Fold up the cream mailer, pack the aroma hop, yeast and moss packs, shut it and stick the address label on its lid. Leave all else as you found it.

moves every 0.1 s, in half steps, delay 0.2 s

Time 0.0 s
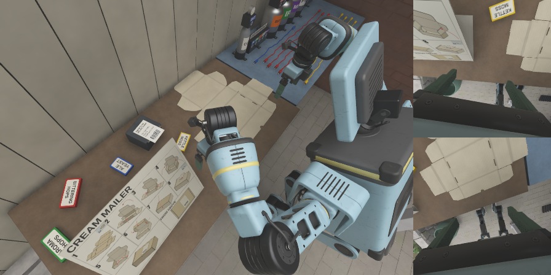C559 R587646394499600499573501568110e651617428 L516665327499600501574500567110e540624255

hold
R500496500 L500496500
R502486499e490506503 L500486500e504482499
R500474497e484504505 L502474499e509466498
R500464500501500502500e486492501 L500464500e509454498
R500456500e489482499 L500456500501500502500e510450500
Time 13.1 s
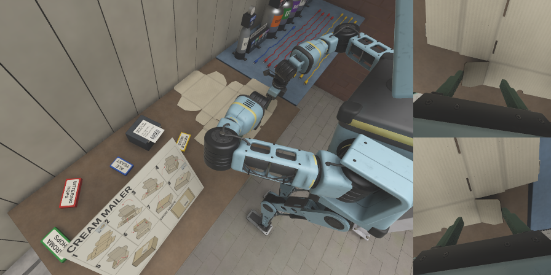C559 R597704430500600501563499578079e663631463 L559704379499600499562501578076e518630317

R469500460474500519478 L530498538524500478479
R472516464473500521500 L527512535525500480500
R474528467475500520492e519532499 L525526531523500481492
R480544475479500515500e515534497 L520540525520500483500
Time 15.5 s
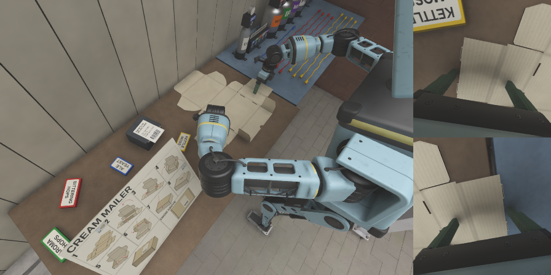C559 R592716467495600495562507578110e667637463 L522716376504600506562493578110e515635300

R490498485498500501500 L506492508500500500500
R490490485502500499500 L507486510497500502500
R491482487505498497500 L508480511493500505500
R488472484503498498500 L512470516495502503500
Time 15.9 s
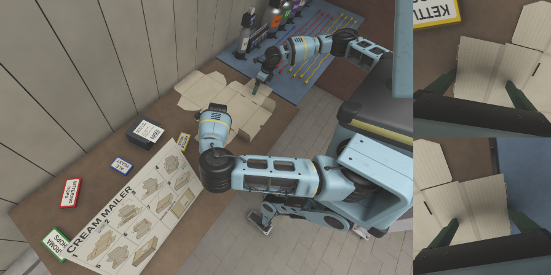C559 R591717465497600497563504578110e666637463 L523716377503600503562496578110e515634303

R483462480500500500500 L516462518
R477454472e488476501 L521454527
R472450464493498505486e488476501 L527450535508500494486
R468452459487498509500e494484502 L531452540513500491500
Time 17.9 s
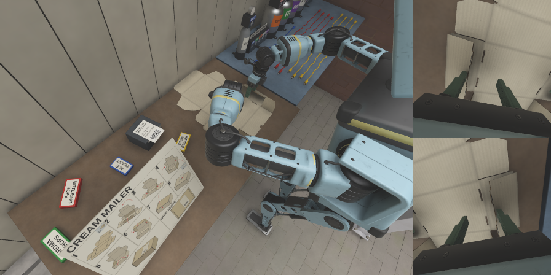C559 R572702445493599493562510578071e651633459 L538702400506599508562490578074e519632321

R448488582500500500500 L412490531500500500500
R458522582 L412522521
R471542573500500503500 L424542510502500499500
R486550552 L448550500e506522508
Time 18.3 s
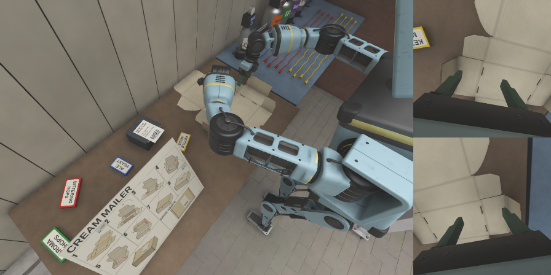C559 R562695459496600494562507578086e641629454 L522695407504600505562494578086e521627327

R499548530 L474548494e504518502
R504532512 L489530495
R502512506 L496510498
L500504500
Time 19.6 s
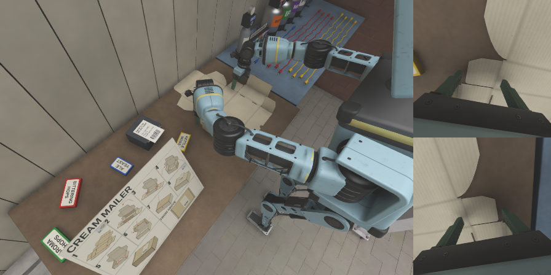C559 R559715468495600494562508578086e630641443 L512715408505600506562493578086e526638333

R487502482 L514502517
R491498491500500500500 L510498510500502500500
R491490491503500498500 L510490510498502501500
R490482490507500495500 L510482510495502503500
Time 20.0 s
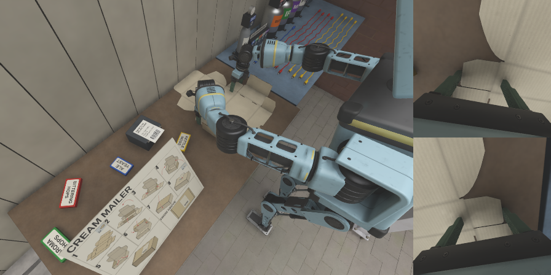C559 R558717467496600496563506578087e628642440 L513717410503600504562494578087e528639336

R490472485505498497500 L510470515495502503500
R486466480502498499500e495474503 L516464518
R480458475e496470505 L520458525
R475454469493498505482e496474505 L526454530507502495482
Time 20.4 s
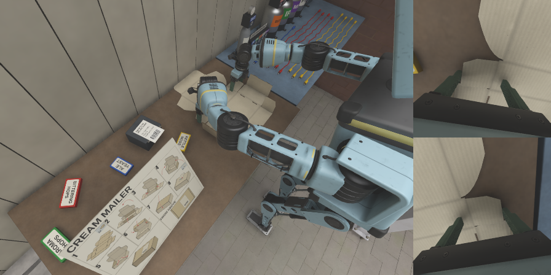C559 R557713466500600501563499578088e627640440 L513713410500600499562501578088e529637338

R473458465487498509500 L530458535511502492500
R470466465483498514466 L531466537518500487467e494484495
R465484458478498518500 L533486540522502482500e493498490
R467500460474498519479 L532502538524502478479
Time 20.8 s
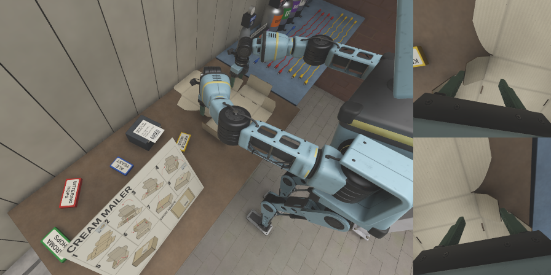C559 R554703462499600499563501578071e627633441 L516702414500600501562499578071e529632339

R470518465474500519500 L530518535524500478500
R474530470476500517492 L528532532523500481492
R479544478480500517500 L522546524520500483500
R482546478483500514500 L515546521517500486500
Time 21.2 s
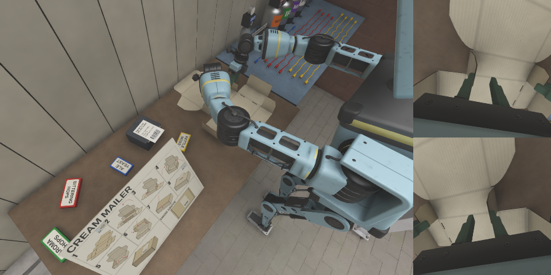C559 R547699454486598483561521576035e628634442 L523699422513598517561479576035e528633338

R491544487490500510500 L509546513510500490500
R497542492 L508542504
R504480502507500495500 L498480497495500506500
R514416510516500488500e522442541 L489416488485504513500e482436503
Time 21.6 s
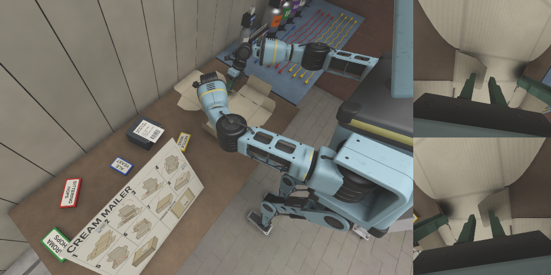C559 R544709450477593472558536573030e627642439 L526709426522593528558464573029e529641337

R532412504520502490500 L491416487489520515500
R550454491517502493500 L496458488493538515500
R553472489515502497500 L494480492497548512500
R553470489516502498532 L491480494498550511500
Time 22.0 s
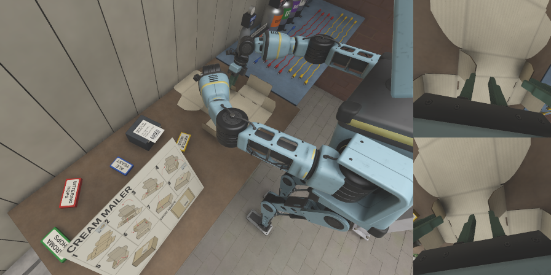C559 R547698450482597481560526576030e632634446 L525698425517596521565473571030e528633338

R569476483519500499500 L489486488497560512500
R583484475520500500500 L486490488498568514500
R590488470521502502500e572470535 L486492488500576514532e502486506
R594494460521502505500e570472529 L486494488503584510500e502488503
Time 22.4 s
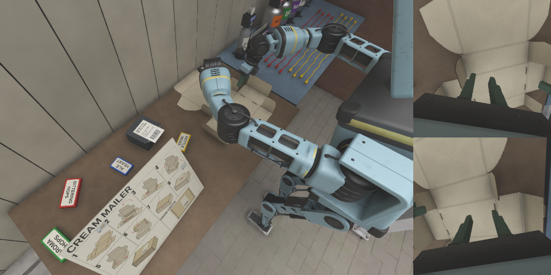C559 R560692448483598495562514578051e645628457 L523694423514598513590482540030e529631340

R600498448520500508500e569484524 L486496488503592508500e505494507
R605504437520500510500e566496520 L486500490503600508500e506498508
R604514436517500513500e555508515 L487500492503604510500e503498508
R589536442511500509500 L484500492503604510500e501498504
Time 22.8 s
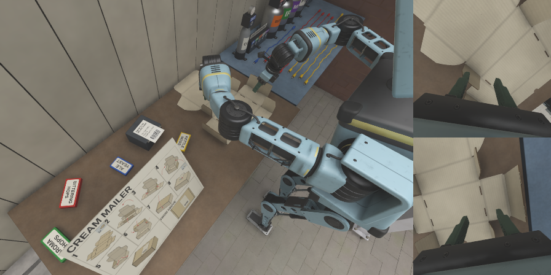C559 R581690439479597512562504578062e661623463 L520693420511599507597491479062e529629341

R568550454508500504500 L483502493503604508500e502498503
R536534474504500502500 L478502493503604505500e505498507
R511512492 L480506492501604502500e507502507
R502502499 L484510494501604502500e508506511
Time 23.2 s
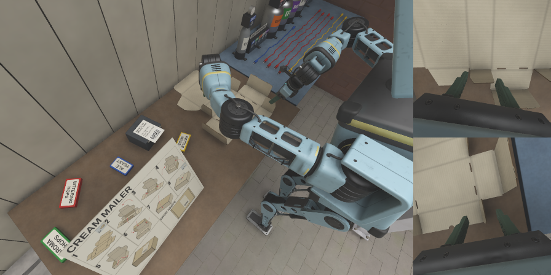C559 R600697427472593522562500578062e670627465 L517693418506600502554498416062e530628343

L485518496500604500500e509510513
L484530499502602499500e516516518
L484542499500590497500e521524519
L490526500502558499500e513514515
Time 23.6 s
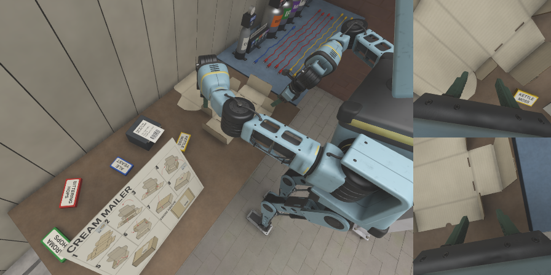C559 R601698426472593522562500578062e671628465 L513695417504600498478499402062e532629345

L497514500500524500500
L498500501
hold
hold
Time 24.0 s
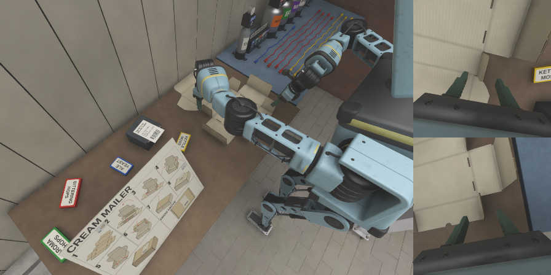C559 R601698426472593522562500578062e671628465 L510701417504600497438500422062e535632348

R491524504500502500482 L500526503500500500482
R483544507500502500460 L501548504500502500460
R483546504500500500460 L506550505500502500460
R485530503500500500460 L506532508500500500460
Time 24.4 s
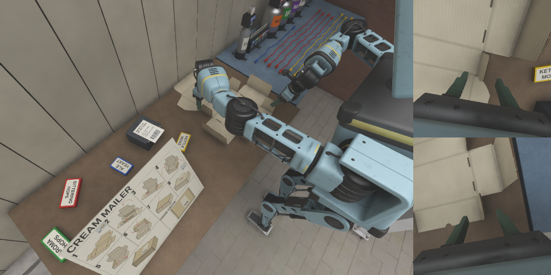C559 R601700426472593523563500578062e670629465 L510702417504600497437500422059e536633349

R492516499500500500466 L506518505500500500470
R495506496 L505506504
R498500497
L496500501501500502500
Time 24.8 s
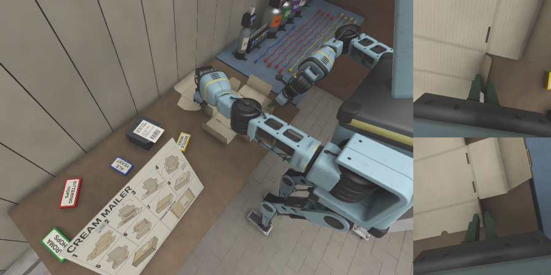C559 R598707427472593522563500578006e668634464 L512711419504600497437500423003e541638353

R498498504495502493500 L497496500506500508500
R496496505490502485500 L499492498510502515500
R495494506489502481500 L499492496514502520500
R493494510485502476500 L501490494517500524500
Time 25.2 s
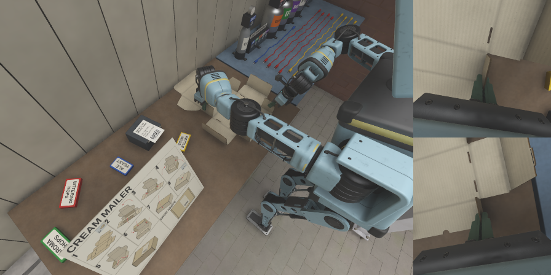C559 R597707427473594521563501578002e667633464 L512710419502600498437500422002e539638350

R490492514479502471500 L503486490522500531500e450472437
R490492514477502467500 L505486489525502531500e457470443
R489496513478502469500 L506488491523502528500
R491498511480504472500 L506492491520502528500
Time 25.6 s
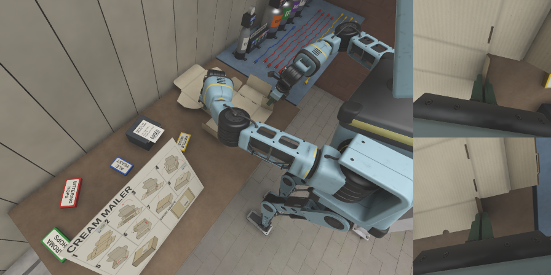C559 R595705428490599508562500578002e663630463 L514707418485598512438500422002e528634338

R491500511480504472500e465500488 L507492490520502528500
R486502515480502472500 L511494487519502526500
R475506523480502468500 L522498479515502521500
R464512533482502471500 L535506470510502515500
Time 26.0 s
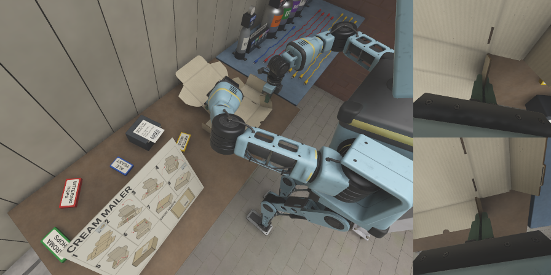C559 R593703430510599491563501578002e657629461 L516705416467590527437501422002e522630329

R455524540492504486500 L547516466502504503500
R450538540 L556528465491506491500
R455546537 L562540466488508487500
R462550532 L557552467488508487500
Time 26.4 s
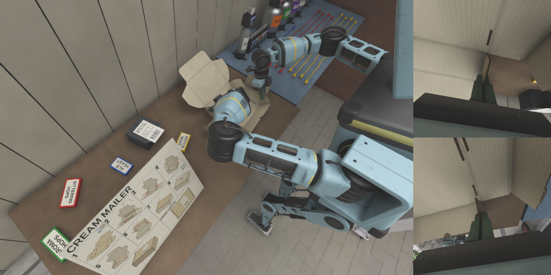C559 R587703435530592476561501579003e644633455 L519703411454581536439501420003e520631324

R470548524 L551558471
R478542518 L537556479
R487532509 L523548488495508496500
R492524506 L512538499501506504500
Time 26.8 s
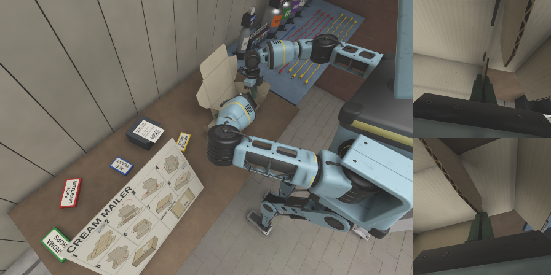C559 R579710441529592475563501578003e636637448 L528707405457583534439501421003e520633322

L500528507505504511500
L492522513509504513500
L490518514506504508500
R495518503502500503522
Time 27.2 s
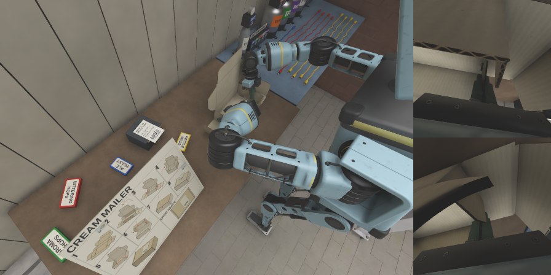C559 R578712442529593476563500578002e635639447 L531710403453580537438500421002e520637322

R497510502
R498504501
hold
R500486500502500503500e508482511
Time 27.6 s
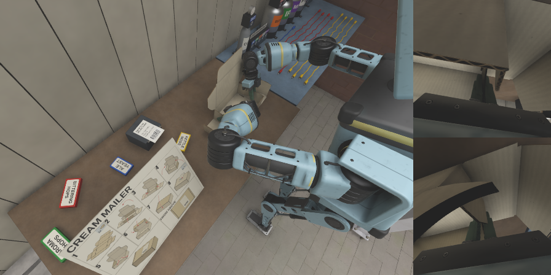C559 R578713442528593477563500577016e636639448 L530710404453580538437501422003e520637321

R504458499508500511500e534460534 Le505506507
R509428499512500521500e559444549
R522420504511502529540e584444556
R540426515506502535540e616454560
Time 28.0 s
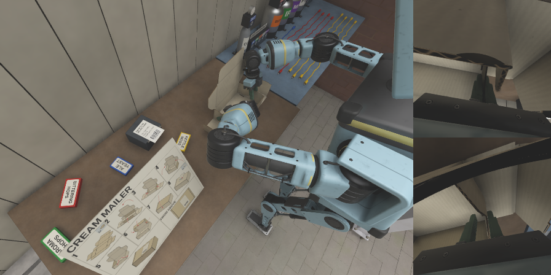C559 R579708442524595480563500578024e639634452 L530710404453579539437501422002e520636322

R561440530496504540540e646472556
R577458546487504544540e669492541
R566478541486502535540
R532494521492500516540
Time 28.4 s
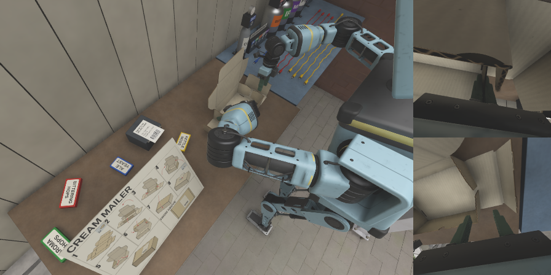C559 R587691445498599485563513576055e664624464 L530710404453579539437501422002e520636322

R504502502
hold
hold
hold
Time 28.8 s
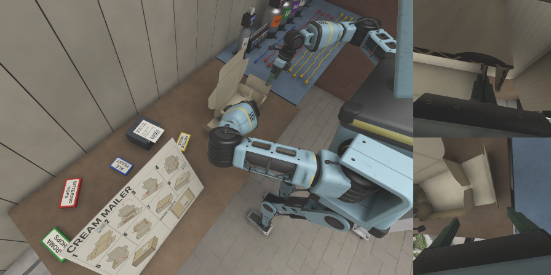C559 R597688450482596479560528575110e682625467 L530710404453579539437501423002e520636322

R496518501
R492544496
R488564487500500497500
R479566478505500497500
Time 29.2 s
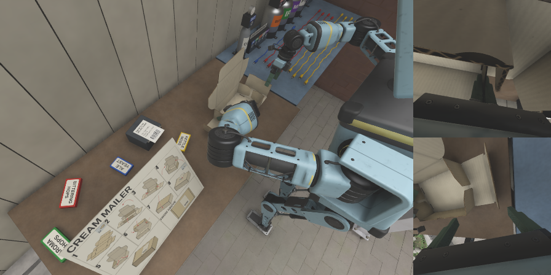C559 R596689450482596479560528575110e682625467 L530710404453579539437501423002e520636322

R478550476505500497500
R486526488
hold
hold
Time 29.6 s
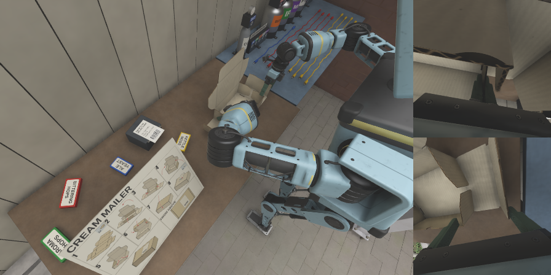C559 R593702446484597481561525575110e675631465 L530710404453579539437501423002e520636322

hold
hold
hold
R498504501
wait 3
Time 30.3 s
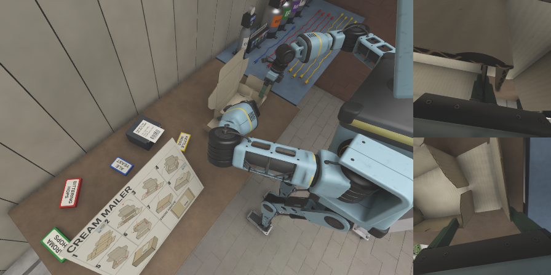C559 R592703445484597481561524575110e675632465 L530710404453579539437501423002e520636322

R491538501511494492500e465504496
R484574502520490483500e436514486
R486570500518494484500
R493546500513498491500
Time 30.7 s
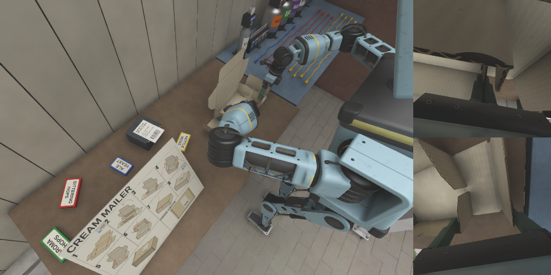C559 R591709445489598486560518578110e672632465 L530710404453579539437501423002e520636322

R494528492
R487508485
R486496483498500501500
R489482488
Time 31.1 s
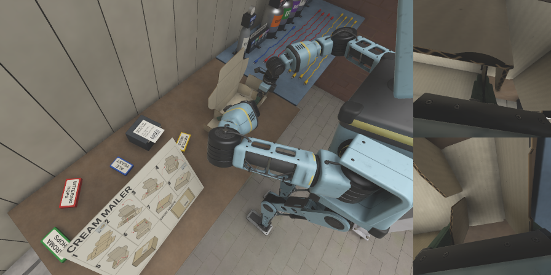C559 R590717445496600495560506580110e663635462 L530710404453579539437501423002e520636322

R486460488490498507500
R484444484482498513500
R480434480472498520500
R476428473464500528500e548490512
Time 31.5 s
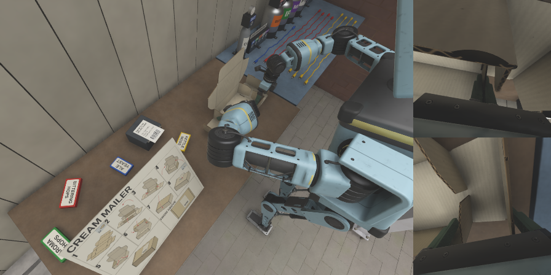C559 R589711443495600493559509580110e663634462 L530710404453579539437501422002e520636322

R472434468459500532500
R469444463454498533500
R469464463451494528500
R468486462449490522460
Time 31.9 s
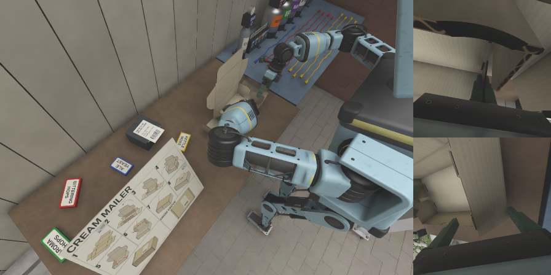C559 R586697439477592469555539574110e672632465 L529710404453580538438500422002e520635322

R472506468463490514460
R480522475481494508465
hold
hold
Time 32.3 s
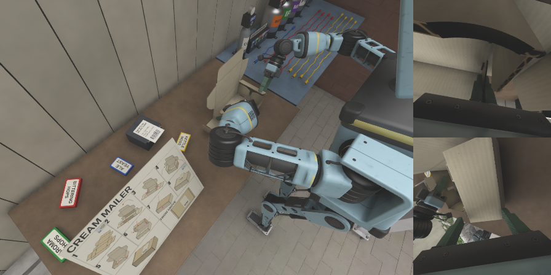C559 R583691434470579446548561563076e675637464 L529710404453580538438500421002e521635322

hold
R497502500498498501493
R499516498510494483500
R499534498523488467493
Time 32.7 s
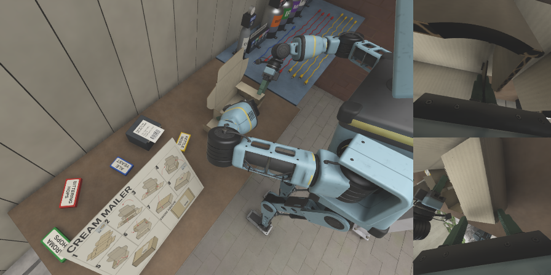C559 R582694433470577444546563562062e674640464 L529710404453580538437501422002e520635322

R500538500525488460500e419474486
R500534503525492460492
R502528506522494462500
R502528506519494464490
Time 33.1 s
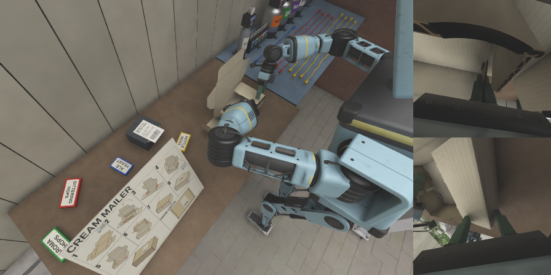C559 R582700433493589455554541573048e663636462 L529710405453580538437501422002e520635322

R503528508515496470500
R503528508513496473490
R505528511510498476489
R507528510508498480490
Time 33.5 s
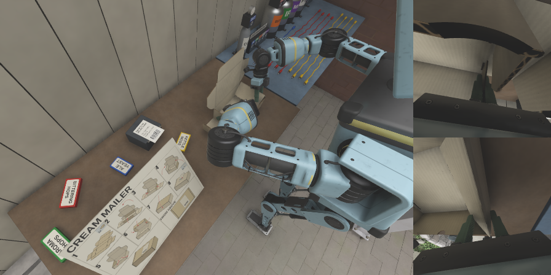C559 R583706434518593468559516579030e648634457 L529710405453580538437501422002e520635322

R512534513506498481487
R512534513506500484490
R511526512505500489500
R509518509504500495497
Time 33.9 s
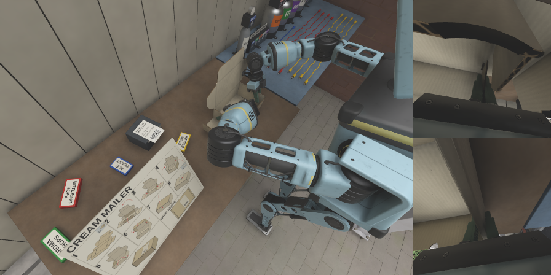C559 R584710436532591473559503581012e640636451 L530710405453580539437501422002e520635322

hold
hold
R507518507500498497500
R509526506499498496500
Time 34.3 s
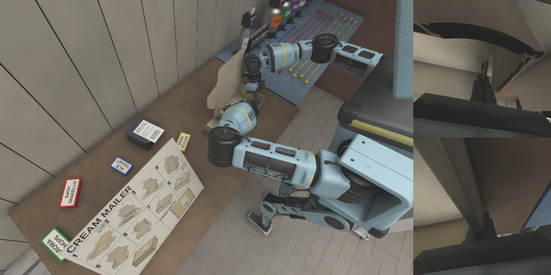C559 R584711436535590473560501580010e638637450 L530710404453580539437501422002e520635322

R509530506499500496500
R511534505498500494500
R513536505496500491500
R512538503495500489500
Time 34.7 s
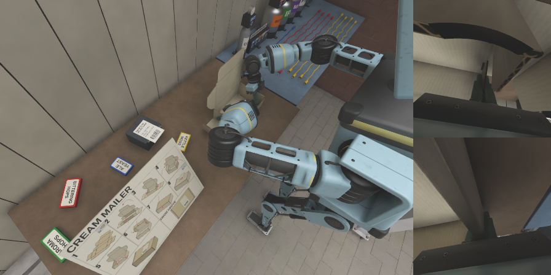C559 R584712436535590473559501580010e637638449 L530710405453580539437501422002e520635322

R514536502
R514536502
hold
hold
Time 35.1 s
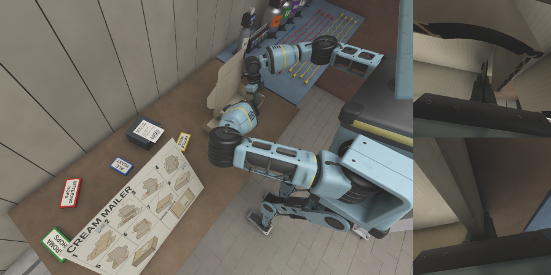C559 R584714436534591475559501581010e637639449 L530710404453579539437501422002e521635322

hold
hold
R516532501491502484495
R516532501491502484495
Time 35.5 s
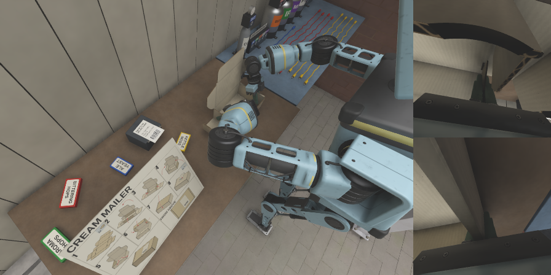C559 R584714436533591475559501581010e638639449 L530710404453579539437501422002e520635322

R516532501491502484495
hold
R514528502493500487500e486514488 L502518496500498503522
R511518505496500491500e494504495 L506512488493494493500
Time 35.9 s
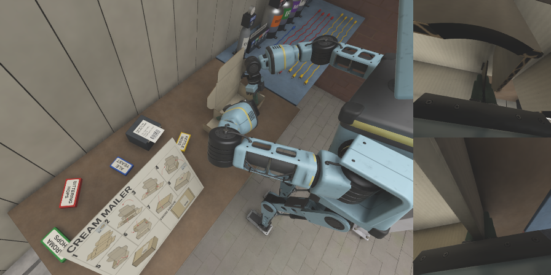C559 R584714436533591475559501581009e638639449 L530710404453579539437501422002e520635322

R509514506498502494500 L508508484490492490500
R509512506
L511474492503496500500
L531434478506492501500
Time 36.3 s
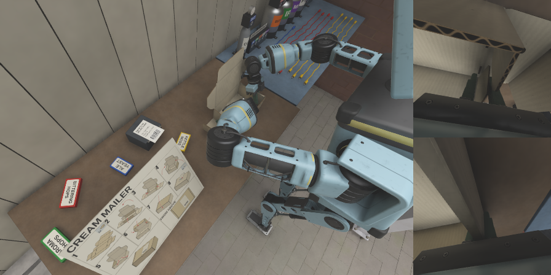C559 R584714437533591476559501581009e638637450 L531711402457584532440500420024e520635322

L540418467510472490500
L537434462515440470500
L528458460519416454500e494504475
L521474460518408450500e493512470
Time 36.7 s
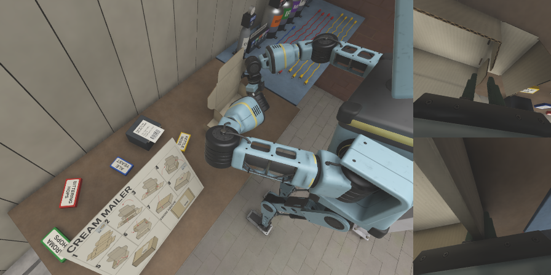C559 R584714437533591476559501581009e638637450 L537697397457585531454509412024e518631319

L517482466516406454540e496518471
L512490469513404459540e497522475
L507492473512402462540e497520475
L503498473510402463540e498522470
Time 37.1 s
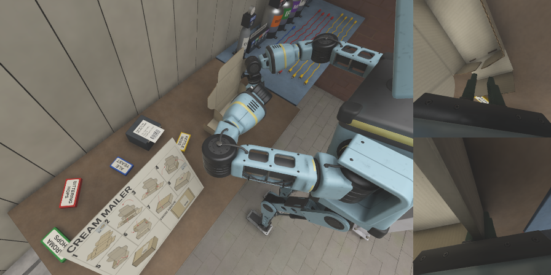C559 R584714437533591476559500581009e638637450 L542690388472594518526526407024e517633313

L500496476510404463540e498520462
L497498478510402463540e497520455
L494502477509402464540e499520454
L492502479504400465540e500516456
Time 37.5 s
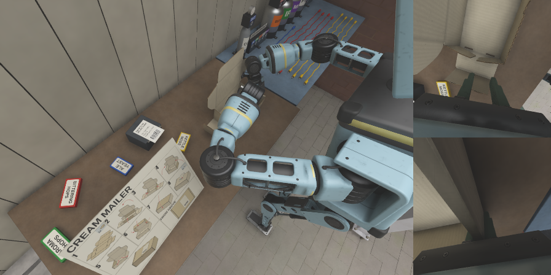C559 R584714437532592476559500581009e638637450 L542689382490599513587515453042e516637306

L490502480501400467540e501514460
L492502481500400468500e501512457
L492502481498400467500e502510454
L490500483501400467500e504508450
